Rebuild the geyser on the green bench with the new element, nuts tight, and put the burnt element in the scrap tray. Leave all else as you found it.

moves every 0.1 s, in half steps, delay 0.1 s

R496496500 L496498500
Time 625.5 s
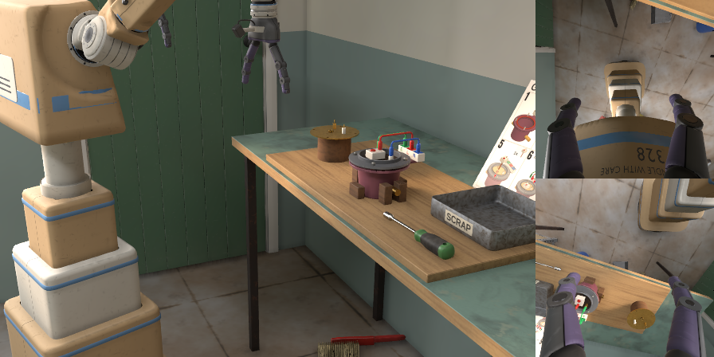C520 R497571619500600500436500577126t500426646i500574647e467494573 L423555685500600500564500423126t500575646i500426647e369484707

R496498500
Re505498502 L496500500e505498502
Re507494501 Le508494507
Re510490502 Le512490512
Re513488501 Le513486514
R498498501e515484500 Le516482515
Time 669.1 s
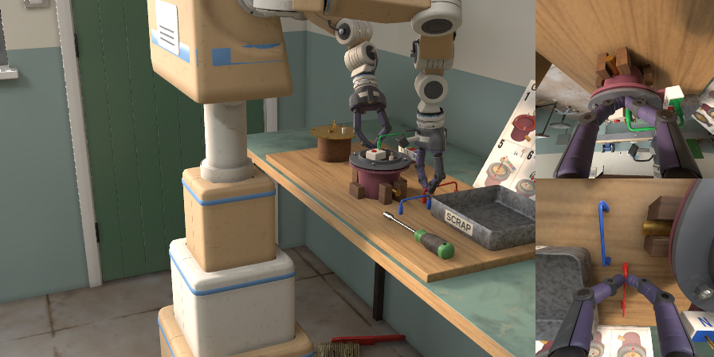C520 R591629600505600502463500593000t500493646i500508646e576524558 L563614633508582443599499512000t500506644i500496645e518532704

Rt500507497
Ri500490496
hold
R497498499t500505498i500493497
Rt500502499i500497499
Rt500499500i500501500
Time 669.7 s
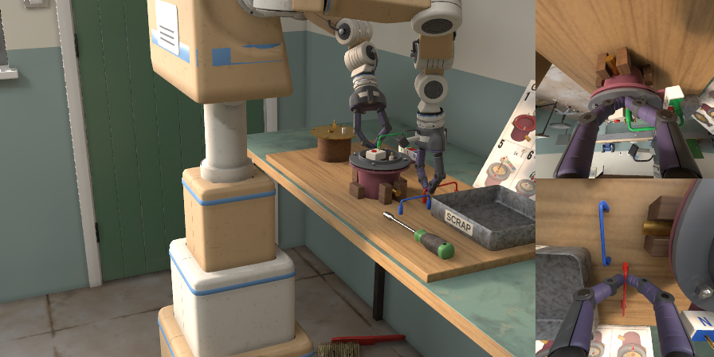C520 R591629600506600502463500593000t500492646i500509646e576524558 L563614633508582444599499512000t500506644i500496645e518532704

Rt500497500i500503500
Rt500495500i500505500
Rt500493500i500506500
Rt500495500i500503500
hold
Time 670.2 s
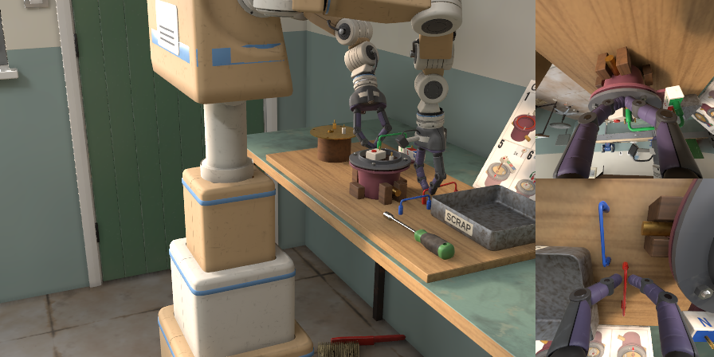C520 R591629600506600502463500593010t500487646i500513647e576524558 L563614633508582444599499512000t500506644i500496645e518532704

R499494498t500495500i500505500
R499472498t500483500i500517500
R497446499t500472500i500528500
R497424499t500465500i500536500e505444491
R496418502500496500500t500474499i500528499
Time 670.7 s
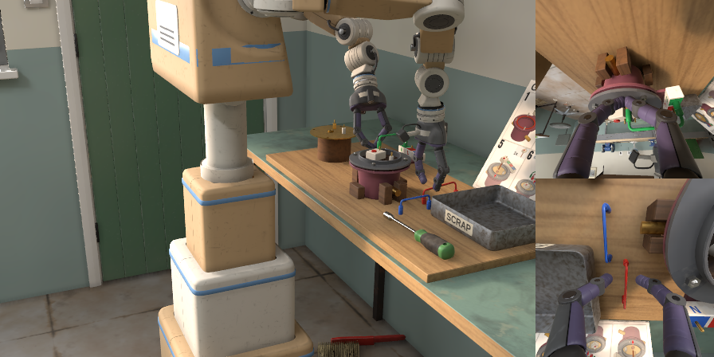C520 R591624600506600502463500593043t500469647i500529647e577520556 L563614633508582443599499512000t500506644i500496645e518532704

R491426513498480501500t500486499i500517499
R483446525499460503500
R477462537497442503500
R473472543496432502500
R472476546496428502500
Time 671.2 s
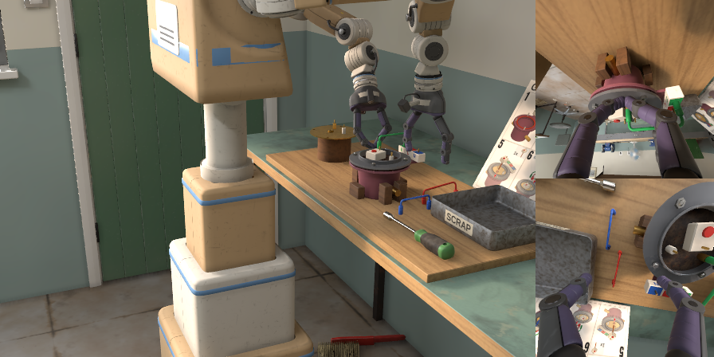C520 R588609604504600503442500581096t500443646i500556646e577509557 L563614633508582444599499512000t500506644i500496645e518532704

R471476548499426503500
R472478546499428503500
R472478546498428501500e484474551
R472476546497428499500
R472476546497428499500
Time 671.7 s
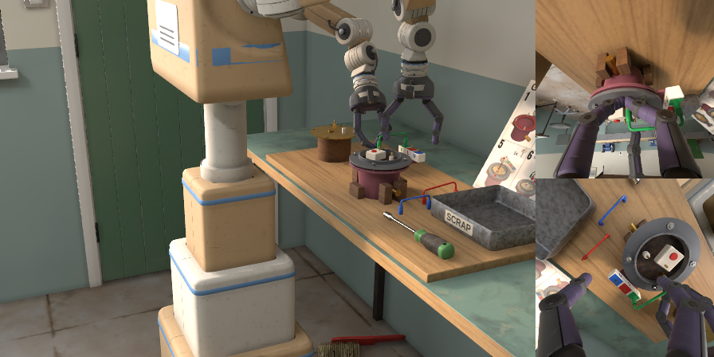C520 R581603616501600503404500529096t500443646i500556646e574503569 L563614633508582443599499512000t500506644i500496645e518532704

R472476544496428500500
R472480544496430502500
R478498534498446501500
R484520523500462500500
R491540509500480500500
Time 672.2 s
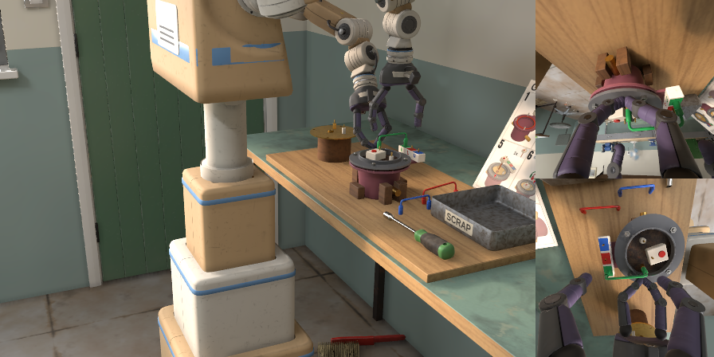C520 R575599627500600500404500470096t500443646i500556646e568498582 L563614633508582443599499512000t500506644i500496645e518532704

R496546502
R499530498
R498510496
hold
hold
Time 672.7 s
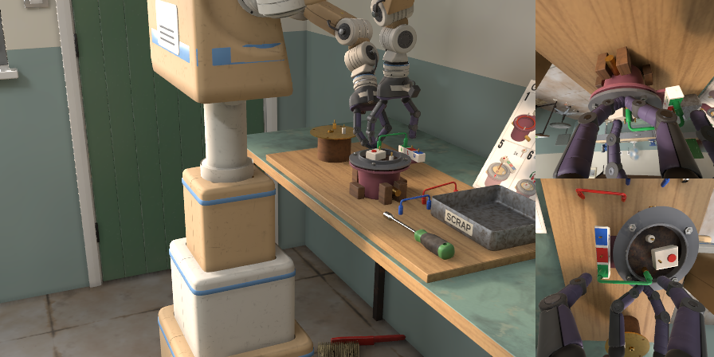C520 R574607629500600500407500462096t500443646i500556646e568504585 L563614633508582443599499512000t500506644i500496645e518532704

hold
hold
hold
hold
R501498497
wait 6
R497508497
R496518495500502500500t500509500i500495500
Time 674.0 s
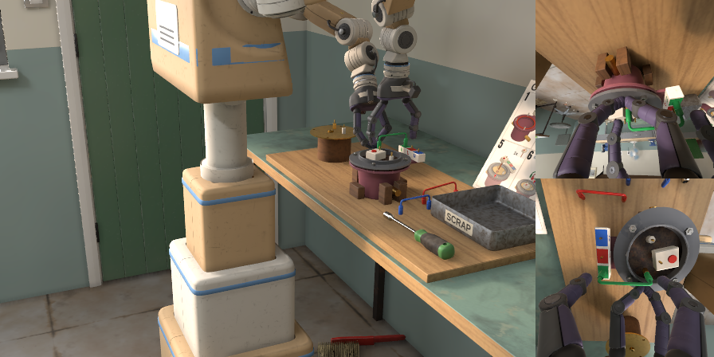C520 R574607629500600500407500462096t500443646i500556646e568504585 L563614633508582443599499512000t500506644i500496645e518532704

hold
R497504497t500507500i500495500
Rt500496500i500494500
Ri500495500
Ri500494500
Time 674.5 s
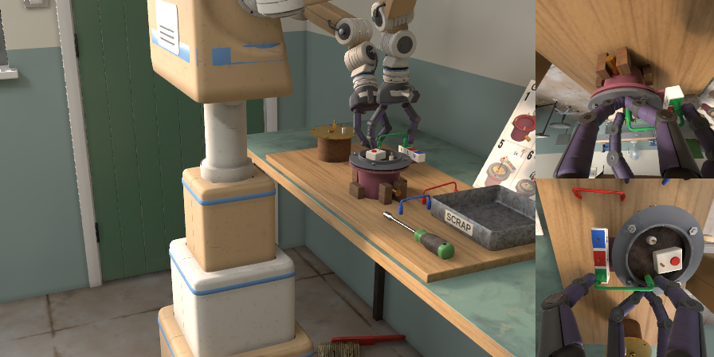C520 R574610628500600500407500463085t500449646i500551646e568506585 L563614633508582443599499512000t500506644i500496645e518532704

Ri500495500
Ri500499500
Rt500506500i500494500
Rt500512500i500487499
Rt500516500i500479498
Rt500515500i500478498
Rt500515500i500477498
Rt500515499
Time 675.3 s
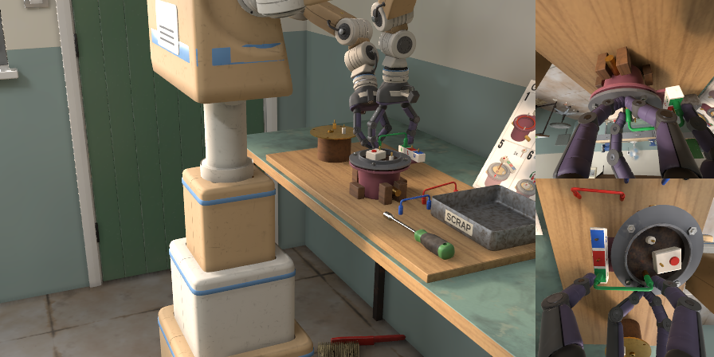C520 R574610628500600500407500463079t500450646i500546646e568506585 L563614633508582443599499512000t500506644i500496645e518532704

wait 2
R499492498
R499486498
R498486501
R497490499
hold
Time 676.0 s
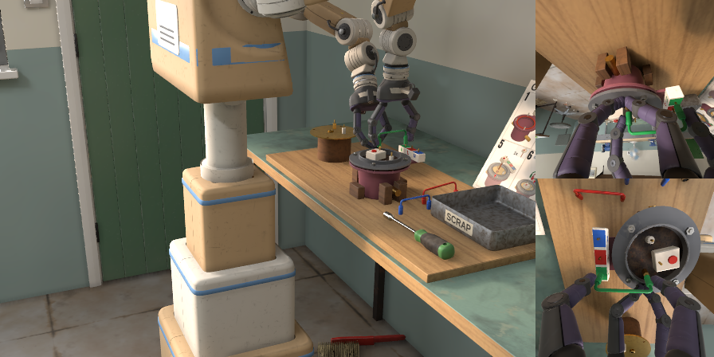C520 R574608629500600500407500463078t500450646i500546647e568505585 L563614633508582443599499512000t500506644i500496645e518532704

hold
R499486498t500513500i500479498 L494506501
R499474494500502500500t500511500i500482499 L495498502t500485492i500525485
R503464477502516499500t500510500i500484499 L493490503t500505499i500498497
R505466454502532499500t500510500i500485499 L495480504t500519501i500477501
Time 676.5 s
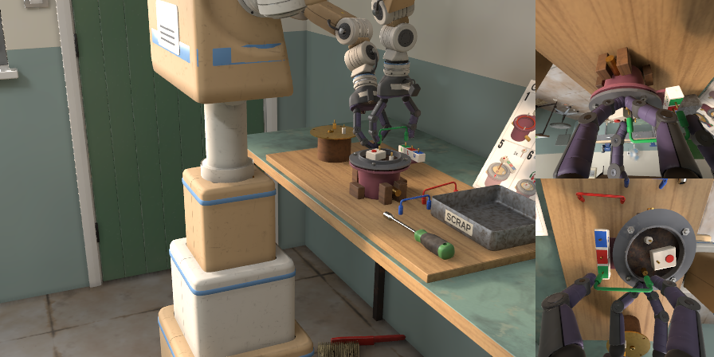C520 R574605628500600500407500464079t500450646i500545647e568503584 L563614633507582444599499512000t500507644i500496645e518532704

R509482423504552500500t500509500i500486499 L496472502t500519502i500475502
R514500401504566500500i500487499 L497470499t500517502
R516512390504576500500t500508500 L497472497
R518514389504576500500 L497472497t500504500i500496500
R516514390504576500500i500488499e510514388 L497472493500498500500
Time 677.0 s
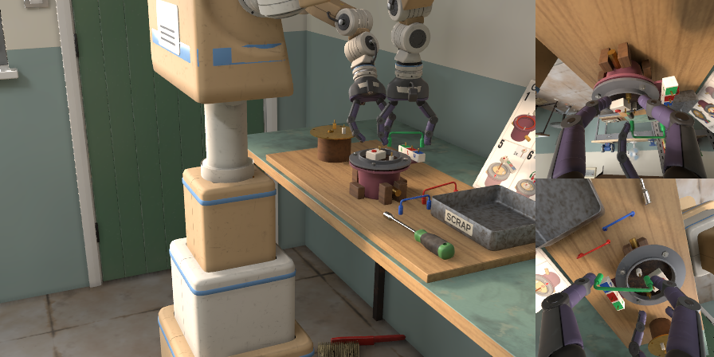C520 R578604606502600504401501517079t500450646i500546647e575502562 L563607633507583444599500513040t500529646i500472647e518528706

R515512392504576500500e501520390 L496476486501496502500
R515512392504578498500e493530387 L495486478503492503500
R515512392503576497500t500508500 L495494474505488502500
R516516396503576497500 L493498470504486500500
R514524406503574497500 L493502470504486500500
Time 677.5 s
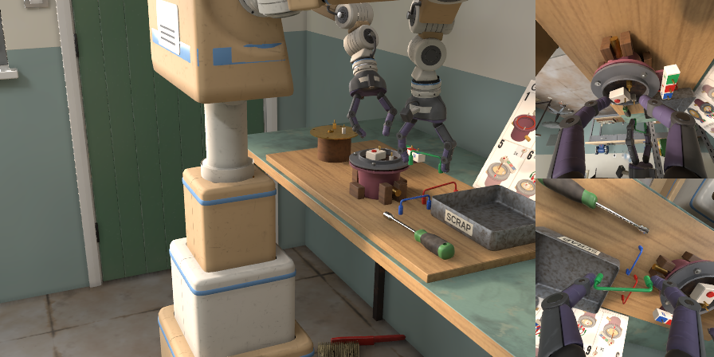C520 R583608578507600506435500576079t500450646i500546646e575507532 L563604628510584447598501519042t500529646i500471647e519526704

R510542430501552497500e481544443 L493502470505486502500
R505562454499530498500 L493502470505486502500
R503576477499512498500 L495502469505486502500
R499580494 L495502469505488502500
R497574499 L493502470504488500500
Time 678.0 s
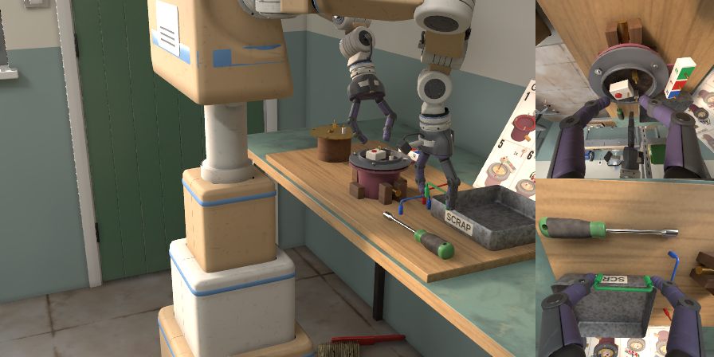C520 R586623564509600504464500593079t500450646i500546646e570518519 L562605620515587452595501531042t500529646i500471647e521527698

R496556502 L494502472506488499500
R496538502 L494500481504492500500
R497524503
R497510503
L497498503
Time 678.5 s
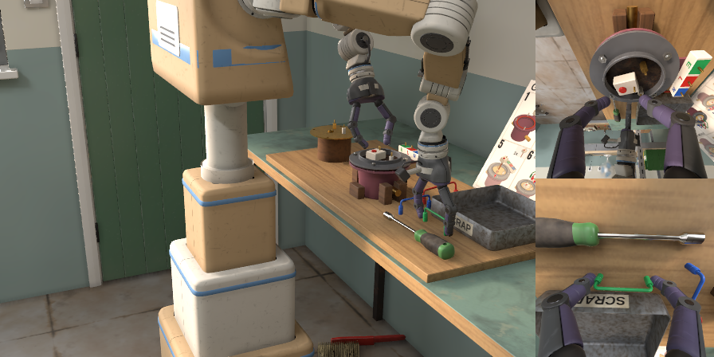C520 R586635564510599504463500593079t500450646i500546646e571527523 L561606615517588456593500537042t500529646i500471647e523528691

R496498502
hold
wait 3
L497498503
hold
hold
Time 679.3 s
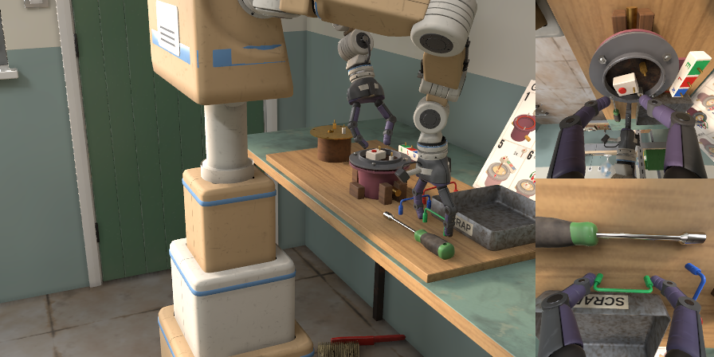C520 R586635564510599504463500593079t500449646i500546646e571527523 L562606616517588456593500537042t500529646i500471647e522528691

hold
L496502502499484498500
L495508502499470498500
L495512504499462498500
L495514504499466498500
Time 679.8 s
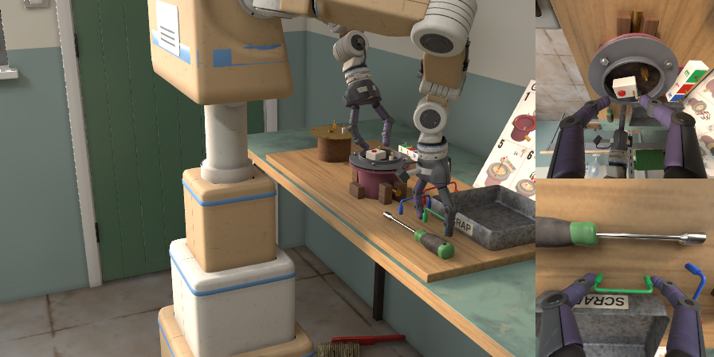C520 R586635564510599504463500593079t500450646i500545646e571527523 L561608616523588459587500549042t500530646i500471647e522530692

L497518503499478498500
L496522502500490500500
L498514501500498500500
hold
L496498502
